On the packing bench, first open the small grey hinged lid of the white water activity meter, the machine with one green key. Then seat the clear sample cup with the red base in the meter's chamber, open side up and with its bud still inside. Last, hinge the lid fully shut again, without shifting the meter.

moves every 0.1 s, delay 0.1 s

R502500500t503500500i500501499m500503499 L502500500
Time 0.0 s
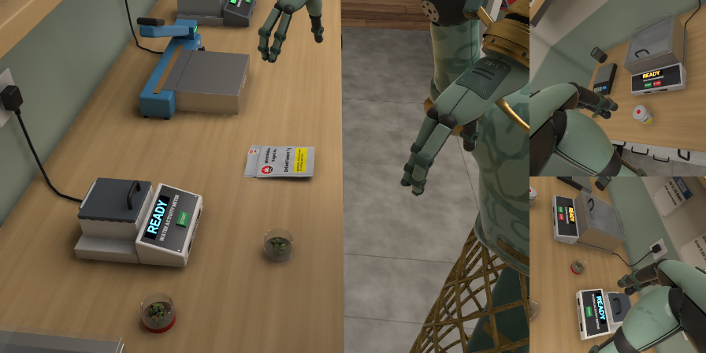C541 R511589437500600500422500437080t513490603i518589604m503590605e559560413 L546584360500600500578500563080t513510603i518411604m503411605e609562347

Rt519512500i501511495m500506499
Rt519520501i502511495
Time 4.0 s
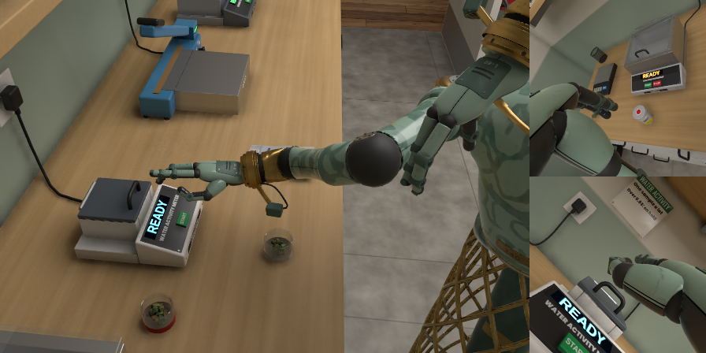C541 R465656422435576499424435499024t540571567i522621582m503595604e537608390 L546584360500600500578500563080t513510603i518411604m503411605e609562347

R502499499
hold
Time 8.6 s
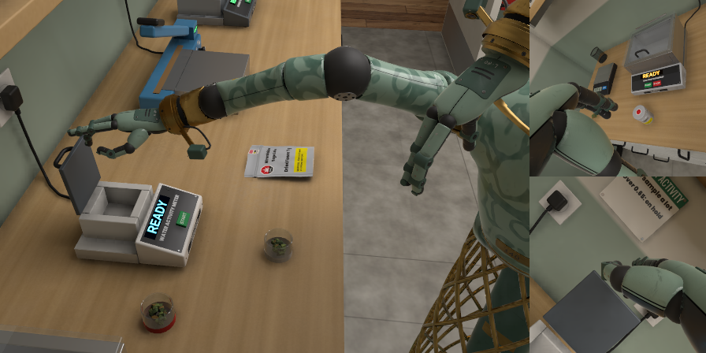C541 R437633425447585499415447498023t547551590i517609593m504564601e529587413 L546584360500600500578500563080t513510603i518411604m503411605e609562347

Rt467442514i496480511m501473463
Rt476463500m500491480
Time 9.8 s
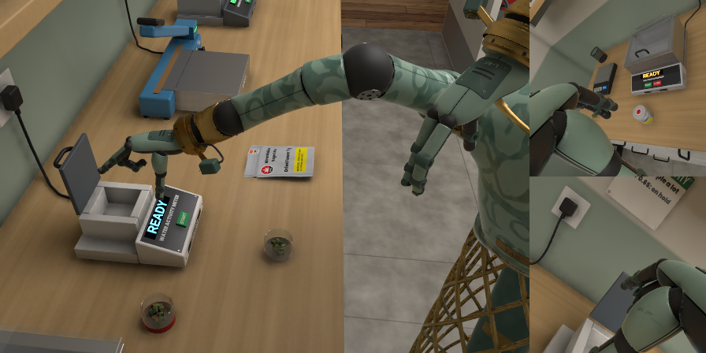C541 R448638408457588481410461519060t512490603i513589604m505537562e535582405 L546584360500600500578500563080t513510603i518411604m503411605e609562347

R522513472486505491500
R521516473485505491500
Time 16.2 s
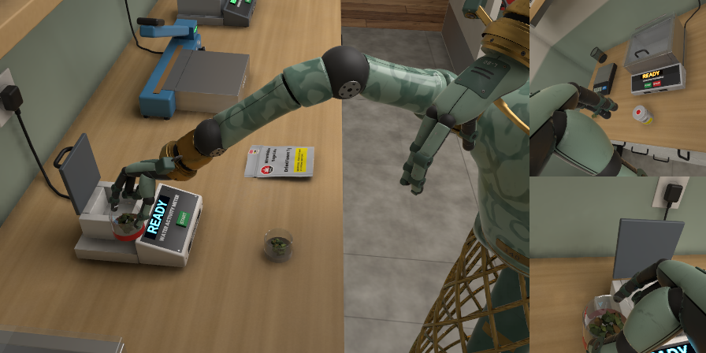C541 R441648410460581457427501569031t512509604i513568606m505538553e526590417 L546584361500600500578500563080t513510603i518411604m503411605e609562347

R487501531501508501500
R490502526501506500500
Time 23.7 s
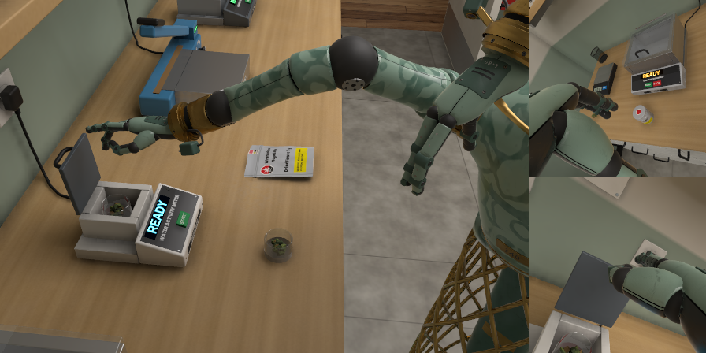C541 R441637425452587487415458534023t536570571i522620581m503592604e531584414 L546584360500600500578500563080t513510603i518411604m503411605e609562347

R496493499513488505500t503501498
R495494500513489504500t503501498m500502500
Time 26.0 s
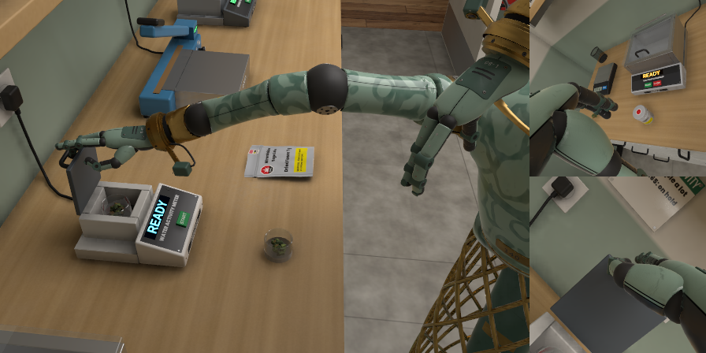C541 R432643426447585499415447498024t540571568i522620581m503596604e524596416 L546584360500600500578500563080t513510603i518411604m503411605e609562347

R518504498500500503500t499500500
R519507498500500504500
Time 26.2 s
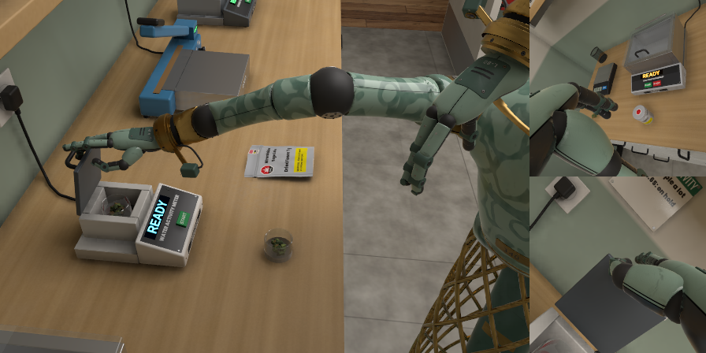C541 R435643425446584499416445498024t540571568i522620581m503596604e526596412 L546584361500600500578500563080t513510603i518411604m503411605e609562347

R520509498500500504500
R521512498500500505500
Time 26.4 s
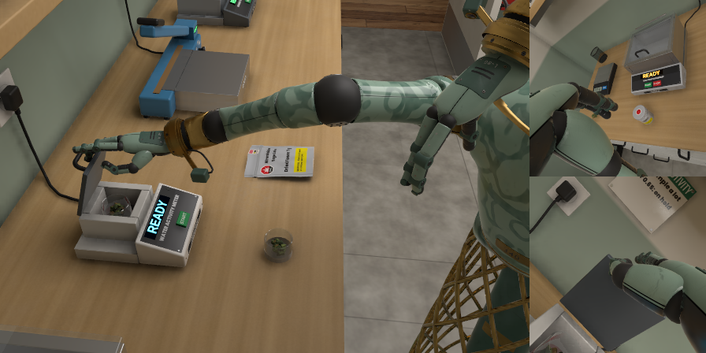C541 R439645425443582499418443498024t539571568i522620581m503596604e527598407 L546584360500600500578500563080t513510603i518411604m503411605e609562347

R521515498500500506500
R519517498500500506500t501500500
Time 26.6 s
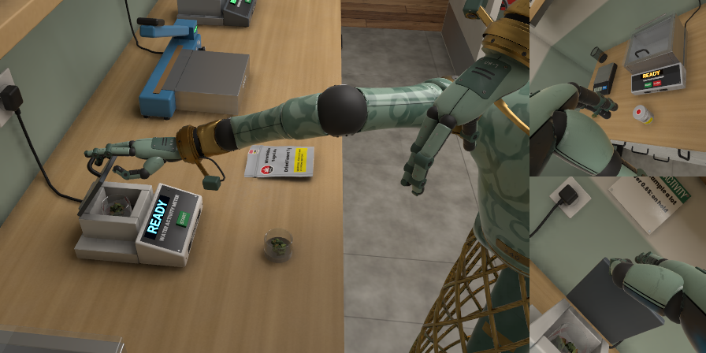C541 R443648424439579499421439498024t539571568i522620581m503596604e529601403 L546584360500600500578500563080t513510603i518411604m503411605e609562347

R517519498500500505500
R516520499499500505500t501500499
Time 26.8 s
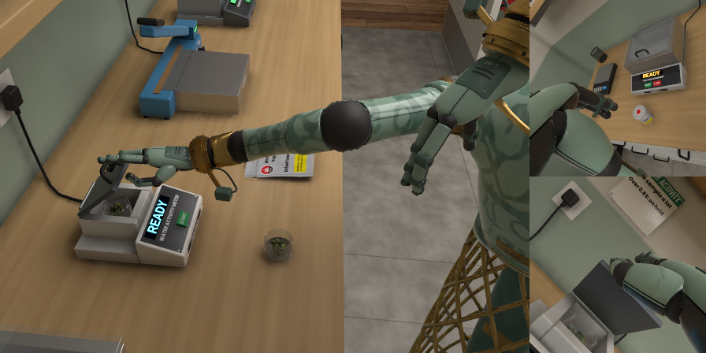C541 R447652424436576499424436498024t540571568i522620581m503595604e530605401 L546584360500600500578500563080t513510603i518411604m503411605e609562347

R514520499499500505500
R511519499500500504500
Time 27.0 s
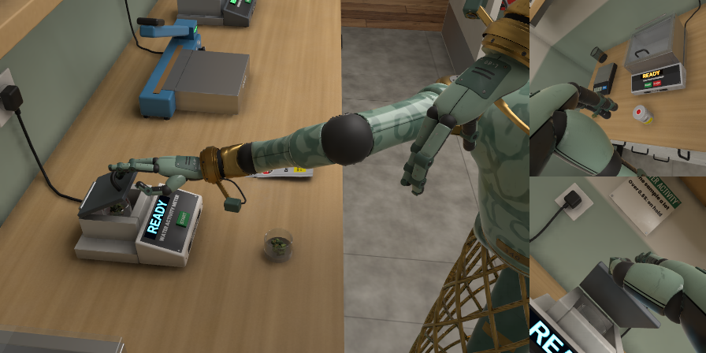C541 R449656423432574498426432499024t540571568i522620581m503595604e530609399 L546584360500600500578500563080t513510603i518411604m503411605e609562347

R508518500500500503500e502522498
R506516499500500502500
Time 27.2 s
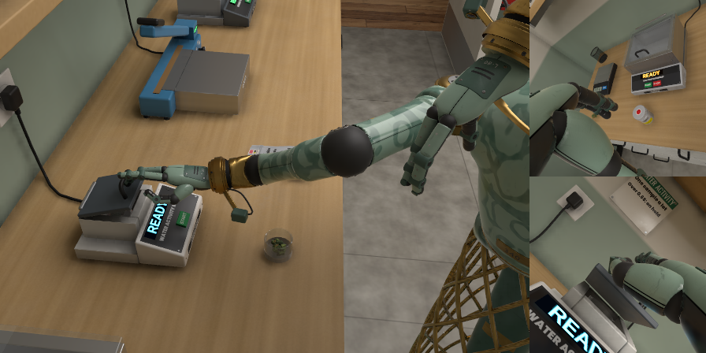C541 R451660423430572498428430499024t540571567i522620581m503595604e530614399 L546584360500600500578500563080t513510603i518411604m503411605e609562347

R506513499
R507508499
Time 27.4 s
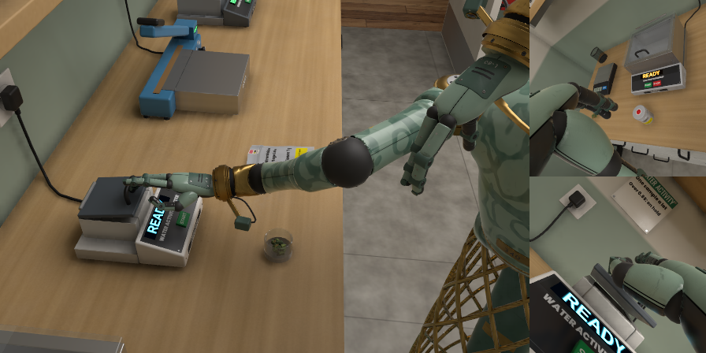C541 R452664423429571498429429499024t540571567i522620581m503595604e531617399 L546584360500600500578500563080t513510603i518411604m503411605e609562347

R508503499t499500501
R510498499
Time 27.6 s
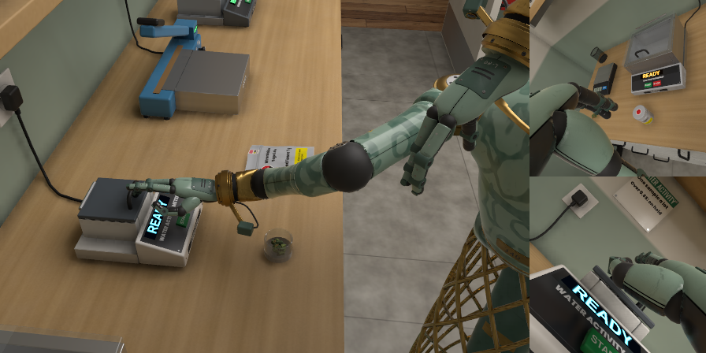C541 R453666423430571498429430498024t540571567i522620581m503595604e531617398 L546584360500600500578500563080t513510603i518411604m503411605e609562347

R513494499500500499500
R516488498500500497500
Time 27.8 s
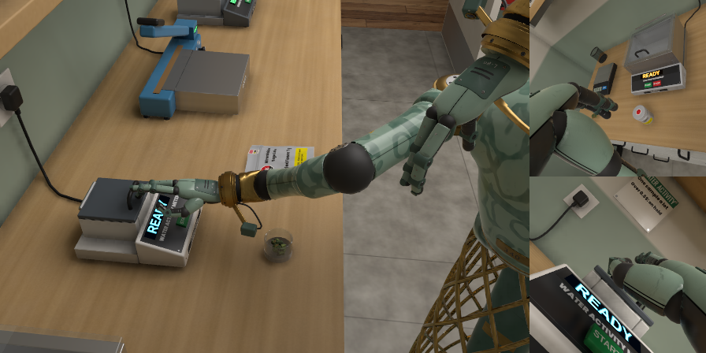C541 R455665423430571498429430499024t540571568i522620581m503595604e532616396 L546584360500600500578500563080t513510603i518411604m503411605e609562347

R517483498500500495500
R515480499500500494500
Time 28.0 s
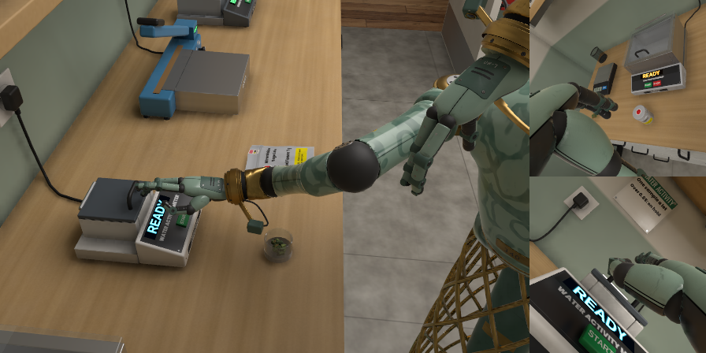C541 R459662422432573498427432499024t539571568i522620581m503595604e534611394 L546584360500600500578500563080t513510603i518411604m503411605e609562347

R512480500500500494500
R507487500
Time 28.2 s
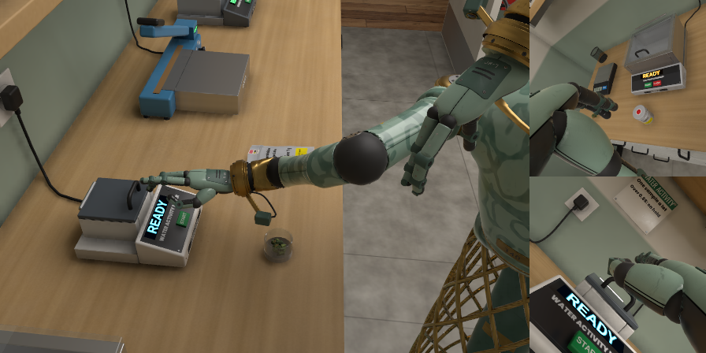C541 R462658422435576498424435499024t539572568i522620581m503595604e535605393 L546584360500600500578500563080t513510603i518411604m503411605e609562347

R503496500
hold
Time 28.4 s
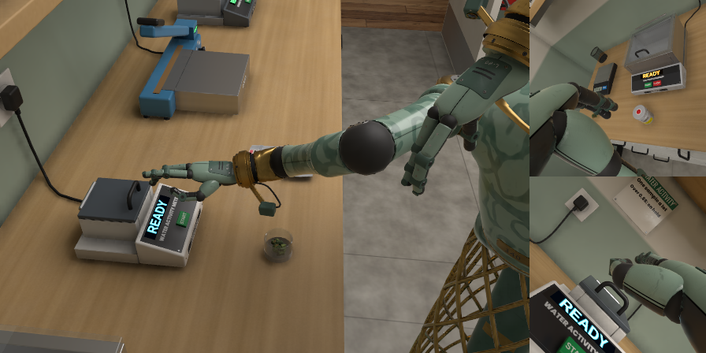C541 R463656422437577498423437499024t539571568i522620581m503595604e535604393 L546584360500600500578500563080t513510603i518411604m503411605e609562347

hold
hold
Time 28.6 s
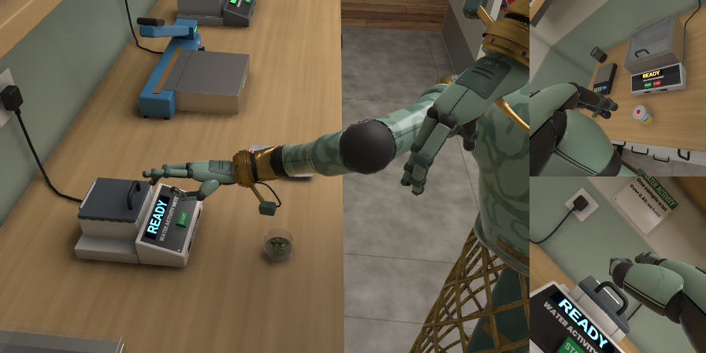C541 R463656422437577498423437499024t539571568i522620581m503595604e535604393 L546584360500600500578500563080t513510603i518411604m503411605e609562347

Rt501500499
R505493500500500499500t505478521i492470521m500458491
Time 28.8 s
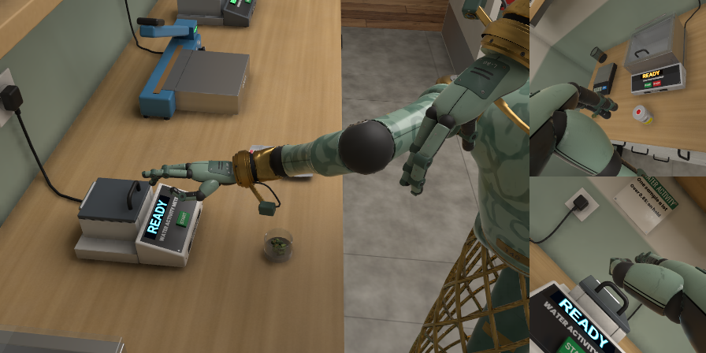C541 R463656422437577498423437499024t539571568i522620581m503595604e535604393 L546584360500600500578500563080t513510603i518411604m503411605e609562347

R509482499t488444537i490464524m502441463
R513472499501500498500t475428533i493475516m502452461
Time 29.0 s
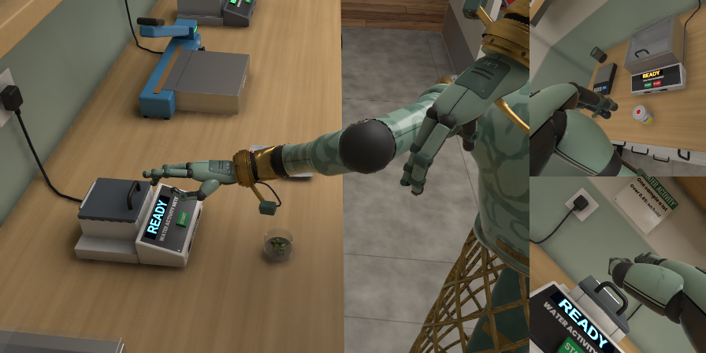C541 R464654422438578498422438499013t544562579i518607594m503569603e537600393 L546584360500600500578500563080t513510603i518411604m503411605e609562347

R516466499501501497500t470442517i498490505
R515468499500501497500t479464501
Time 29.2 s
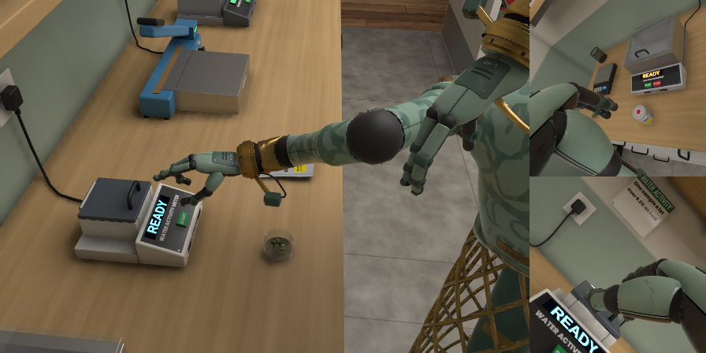C541 R467647422439579499421439498036t528515606i513590603m505538571e540593392 L546584360500600500578500563080t513510603i518411604m503411605e609562347

R512475499500500498500t491483497m500499495
R507484499t496491497m500500496e507481505
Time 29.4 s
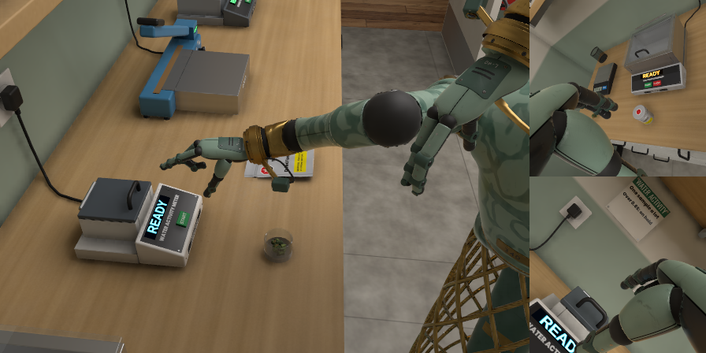C541 R470641421441581499419441499055t516495605i513589604m505537566e544587392 L546584360500600500578500563080t513510603i518411604m503411605e609562347

R503493500t498496499e502490505
hold
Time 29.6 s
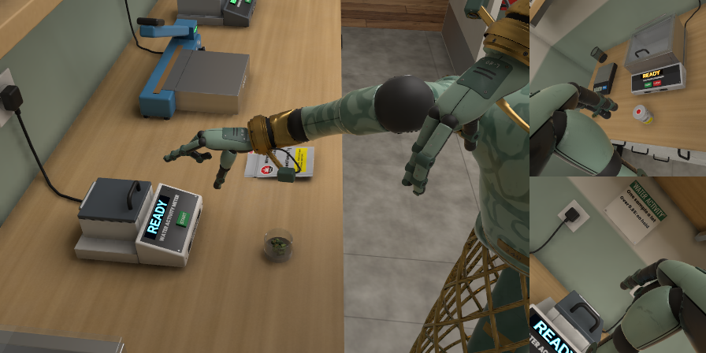C541 R471638421441581499419441499060t514490604i513589604m505537563e544584393 L546584360500600500578500563080t513510603i518411604m503411605e608562347

hold
hold
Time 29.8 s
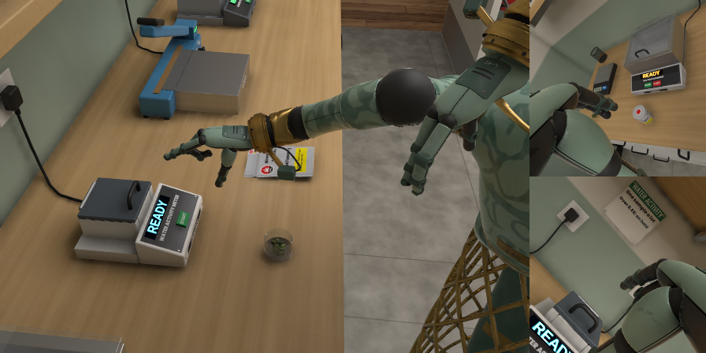C541 R470638421441581499419441499061t513489603i513589604m505537563e544584393 L546584361500600500578500563080t513510603i518411604m503411605e608562347

hold
R503499500500500500500
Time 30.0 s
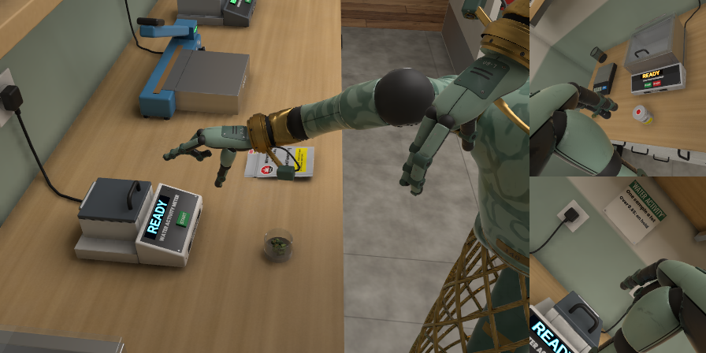C541 R470638421441581499419441499061t513489603i513589604m505537563e544584393 L546584360500600500578500563080t513510603i518411604m503411605e609562347

hold
hold
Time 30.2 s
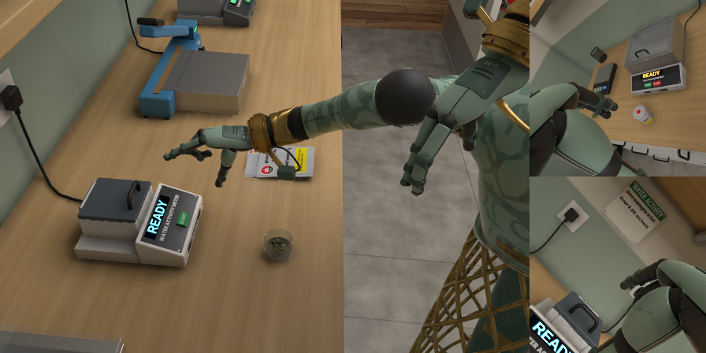C541 R471638421441581499419441499061t513489603i513589604m505537563e544584393 L546584360500600500578500563080t513510603i518411604m503411605e609562347

hold
hold
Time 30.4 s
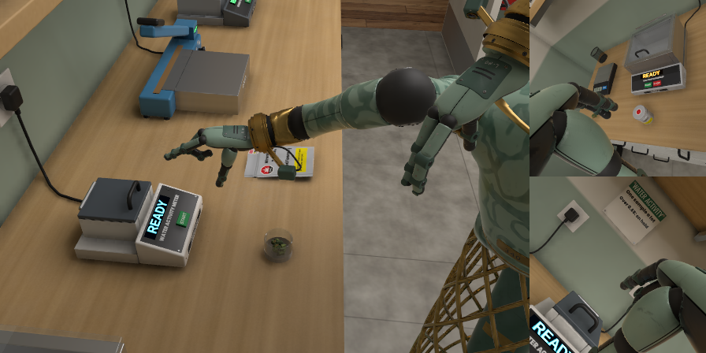C541 R471638421441581499419441499061t513489603i513589604m505537563e544584393 L546584360500600500578500563080t513510603i518411604m503411605e609562347

hold
hold
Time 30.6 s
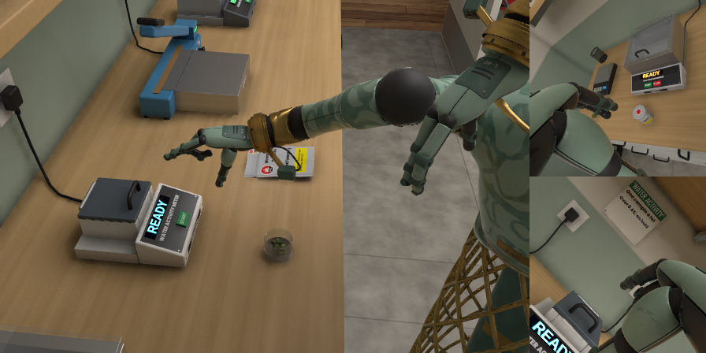C541 R470638421441581499419441499061t513489603i513589604m505537563e544584393 L546584360500600500578500563080t513510603i518411604m503411605e609562347

hold
hold
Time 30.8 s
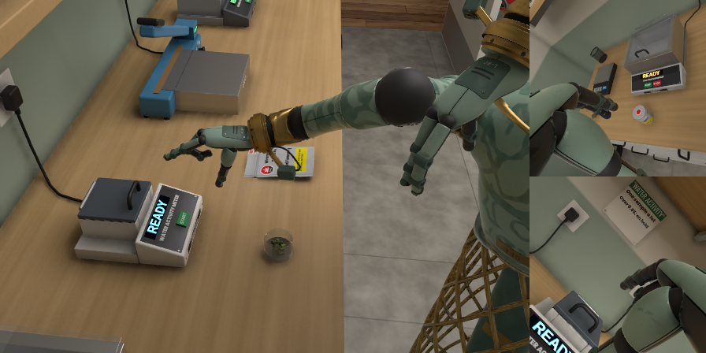C541 R471638421441581499419441499061t513489603i513589604m505537563e544584393 L546584360500600500578500563080t513510603i518411604m503411605e609562347

hold
hold
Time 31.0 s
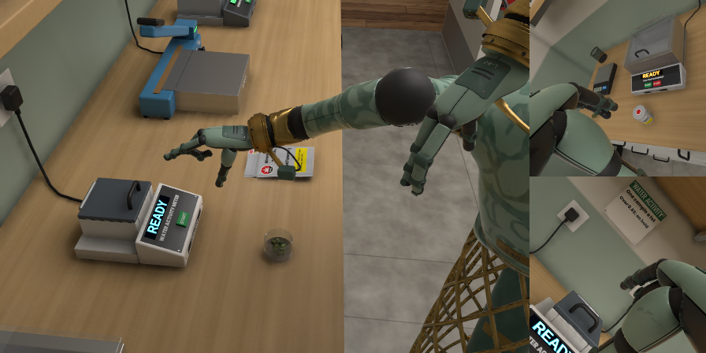C541 R471638421441581499419441499061t513489603i513589604m505537563e544584393 L546584360500600500578500563080t513510603i518411604m503411605e609562347

done
